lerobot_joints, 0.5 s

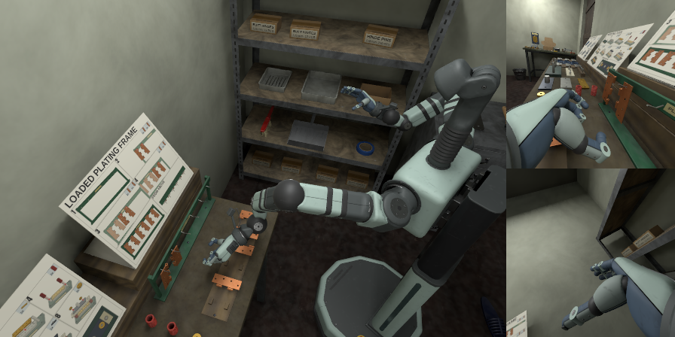R joints 119 69 23 132 -64 12 -35, 479 -176 335, 38 91 17, 83 -41 37, 81, tips 13 -10 103, 18 89 104, 3 90 105, -11 90 102. L joints 119 46 9 97 71 43 110, 447 614 101, 69 51 -52, 57 -82 -6, 32, tips 13 -8 92, 13 -70 92, 5 -36 62, -8 -34 55. Torso joints 720. Base. Camera -71 869 1103, 50 -47 -73, -68 -73 -1
{"right_j1.pos": 118.6, "right_j2.pos": 68.8, "right_j3.pos": 23.3, "right_j4.pos": 131.6, "right_j5.pos": -64.4, "right_j6.pos": 11.8, "right_j7.pos": -35.3, "right_grip.pos": 100, "right_thumb_x.pos": 12.5, "right_thumb_y.pos": -10.3, "right_thumb_z.pos": 103.3, "right_index_x.pos": 17.8, "right_index_y.pos": 89.0, "right_index_z.pos": 104.3, "right_middle_x.pos": 3.3, "right_middle_y.pos": 89.6, "right_middle_z.pos": 105.3, "right_ring_x.pos": -10.6, "right_ring_y.pos": 89.9, "right_ring_z.pos": 102.2, "left_j1.pos": 119.3, "left_j2.pos": 46.2, "left_j3.pos": 9.5, "left_j4.pos": 96.7, "left_j5.pos": 70.5, "left_j6.pos": 42.8, "left_j7.pos": 109.9, "left_grip.pos": 40, "left_thumb_x.pos": 13.0, "left_thumb_y.pos": -8.2, "left_thumb_z.pos": 91.8, "left_index_x.pos": 12.9, "left_index_y.pos": -70.0, "left_index_z.pos": 91.9, "left_middle_x.pos": 5.4, "left_middle_y.pos": -36.4, "left_middle_z.pos": 62.1, "left_ring_x.pos": -8.5, "left_ring_y.pos": -33.9, "left_ring_z.pos": 55.3, "t1.pos": 720.4, "forward.pos": 0.0, "left.pos": 0.0, "turn_left.pos": 0.0}

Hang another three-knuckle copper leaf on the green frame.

{"right_j1.pos": 118.9, "right_j2.pos": 68.8, "right_j3.pos": 23.3, "right_j4.pos": 131.7, "right_j5.pos": -64.2, "right_j6.pos": 11.9, "right_j7.pos": -35.2, "right_grip.pos": 100, "right_thumb_x.pos": 12.5, "right_thumb_y.pos": -10.3, "right_thumb_z.pos": 103.3, "right_index_x.pos": 17.8, "right_index_y.pos": 89.0, "right_index_z.pos": 104.3, "right_middle_x.pos": 3.3, "right_middle_y.pos": 89.6, "right_middle_z.pos": 105.3, "right_ring_x.pos": -10.6, "right_ring_y.pos": 89.9, "right_ring_z.pos": 102.2, "left_j1.pos": 124.7, "left_j2.pos": 33.7, "left_j3.pos": 10.1, "left_j4.pos": 95.3, "left_j5.pos": 68.9, "left_j6.pos": -5.0, "left_j7.pos": 79.4, "left_grip.pos": 40, "left_thumb_x.pos": 13.0, "left_thumb_y.pos": -8.2, "left_thumb_z.pos": 91.9, "left_index_x.pos": 13.0, "left_index_y.pos": -69.7, "left_index_z.pos": 91.4, "left_middle_x.pos": 5.4, "left_middle_y.pos": -36.4, "left_middle_z.pos": 61.7, "left_ring_x.pos": -8.5, "left_ring_y.pos": -34.0, "left_ring_z.pos": 55.0, "t1.pos": 719.4, "forward.pos": 0.0, "left.pos": 0.2, "turn_left.pos": 0.0}
